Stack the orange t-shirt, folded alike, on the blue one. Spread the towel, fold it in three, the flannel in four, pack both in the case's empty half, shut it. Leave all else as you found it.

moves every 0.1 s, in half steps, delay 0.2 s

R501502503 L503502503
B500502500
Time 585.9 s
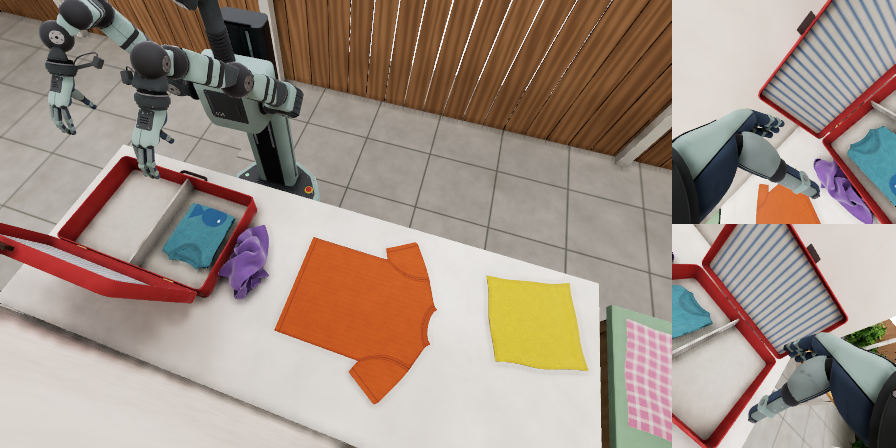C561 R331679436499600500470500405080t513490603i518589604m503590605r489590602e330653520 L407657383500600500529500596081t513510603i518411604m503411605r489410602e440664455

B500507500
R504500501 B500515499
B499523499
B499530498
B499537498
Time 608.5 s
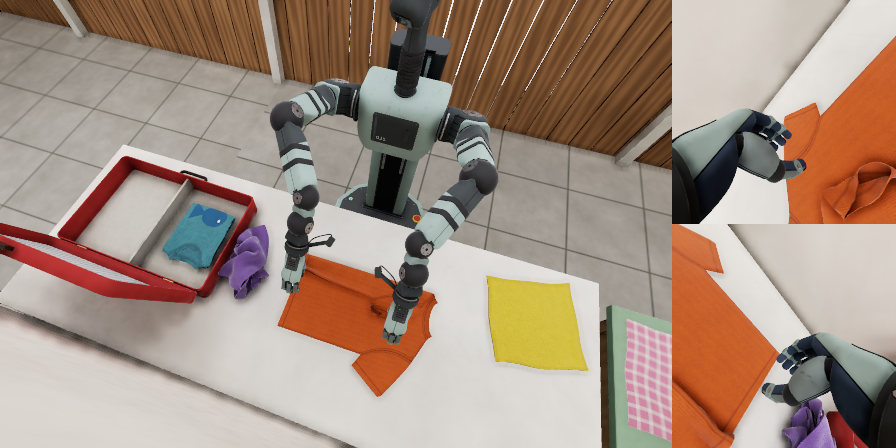C561 R478746341500600500468500405033t513517604i518562605m503562605r490562602e474673428 L542746307500600500532500595032t513483604i518438605m503438605r489438602e594678381

B535502477
B533503478
B524502484
hold
hold
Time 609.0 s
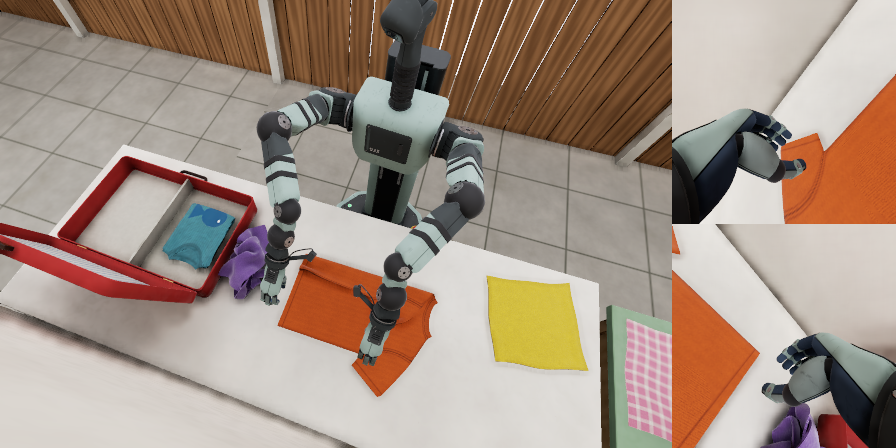C561 R463747331500600500461500408033t513517604i518562605m503562605r490562602e466673420 L525747293500600500539500592032t513483604i518438605m503438605r489438602e582678364

hold
hold
hold
hold
hold
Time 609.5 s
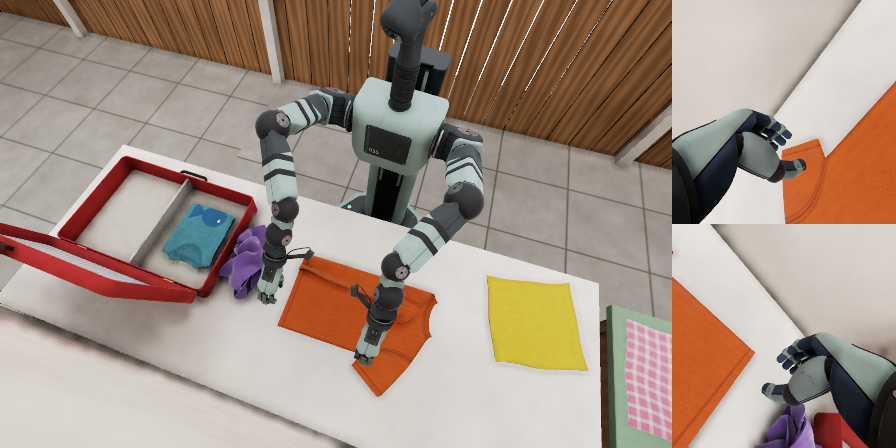C561 R463746332500600500461500408033t513517604i518562605m503562605r490562602e466673420 L525747294500600500539500592032t513483604i518438605m503438605r489438602e582678364

hold
hold
hold
hold
R507508492500498500500 L507508492500498500500
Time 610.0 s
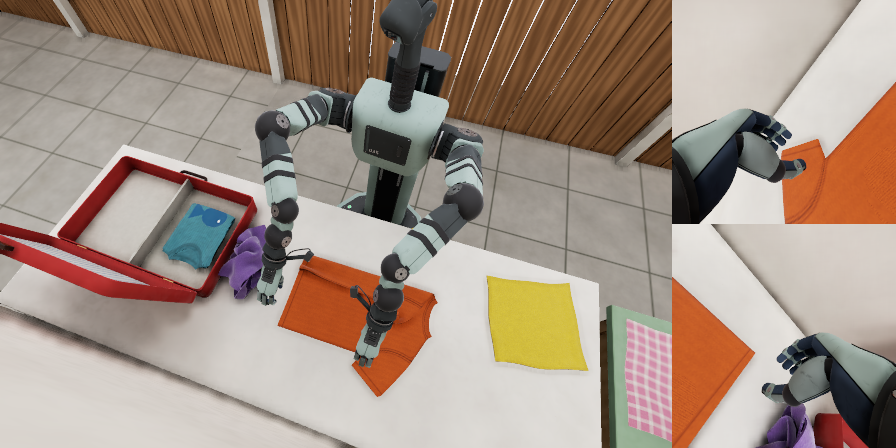C561 R463746332500600500461500408033t513517604i518562605m503562605r490562602e466673420 L525747294500600500539500592032t513483604i518438605m503438605r489438602e582678364

R514514484500496500500 L515514480500496500500
R522524473500494500500 L521524469500494500500
R523530470500494500500 L522528465500494500500
R522534472500494500500 L520532467500494500500
R518534477500494500500 L518534470
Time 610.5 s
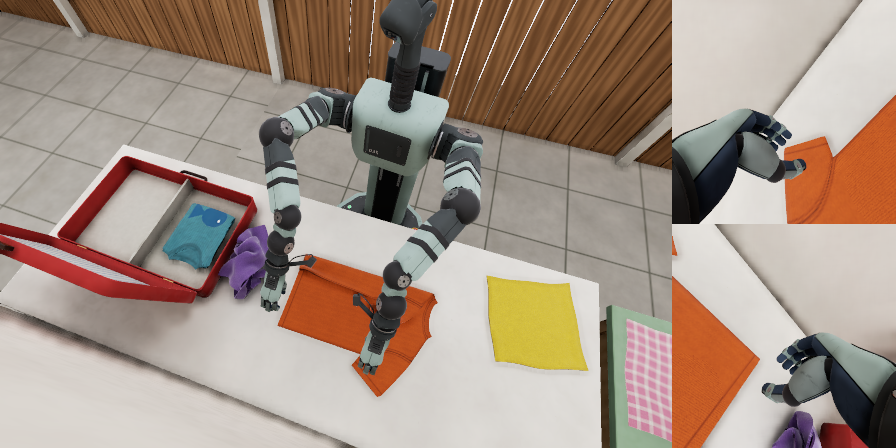C561 R467751327500600500464500407033t513517604i518562605m503562605r490562602e470678415 L528751288500600500536500593032t513483604i518438605m503438605r489438602e580683363

R515538480 L517538474498496499500
R514540484497498501500 L514538477
R511542487497498501500 L510540482500496500500
R508540490500498500500 L506540487
R504540493 L504540493
